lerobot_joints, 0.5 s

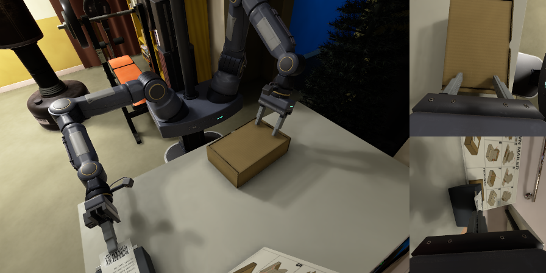R joints 83 67 78 93 -3 -5 -173, 620 -480 79, 98 6 -17, 17 1 99, 0. L joints -47 33 -50 101 33 55 82, 469 96 88, 9 -37 -93, -99 -16 -3, 70. Torso joints 361. Base. Camera 905 -318 611, -67 26 -69, 44 89 -9
{"right_j1.pos": 83.2, "right_j2.pos": 66.6, "right_j3.pos": 77.5, "right_j4.pos": 92.7, "right_j5.pos": -2.8, "right_j6.pos": -4.9, "right_j7.pos": -173.4, "right_grip.pos": 0, "left_j1.pos": -46.6, "left_j2.pos": 33.2, "left_j3.pos": -50.0, "left_j4.pos": 100.9, "left_j5.pos": 32.6, "left_j6.pos": 55.3, "left_j7.pos": 82.3, "left_grip.pos": 64, "t1.pos": 361.2, "forward.pos": 0.0, "left.pos": 0.0, "turn_left.pos": 0.0}

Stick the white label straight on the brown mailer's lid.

{"right_j1.pos": 76.6, "right_j2.pos": 51.5, "right_j3.pos": 66.9, "right_j4.pos": 89.7, "right_j5.pos": 5.9, "right_j6.pos": -1.4, "right_j7.pos": -165.7, "right_grip.pos": 0, "left_j1.pos": -46.2, "left_j2.pos": 33.9, "left_j3.pos": -49.7, "left_j4.pos": 101.4, "left_j5.pos": 33.0, "left_j6.pos": 54.7, "left_j7.pos": 82.0, "left_grip.pos": 64, "t1.pos": 360.5, "forward.pos": 0.0, "left.pos": 0.1, "turn_left.pos": 0.0}
